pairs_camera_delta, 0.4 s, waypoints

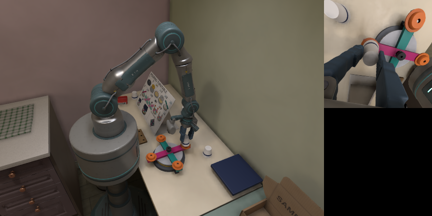R 124 183 1228, -10 82 57, -91 16 -38, 37. Base. Camera 1022, 0 -79 -61

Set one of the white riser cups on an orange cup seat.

position x=+2 y=+14 z=+9 grip=-2 | base forward=+0 left=+0 turn_left=+0.0
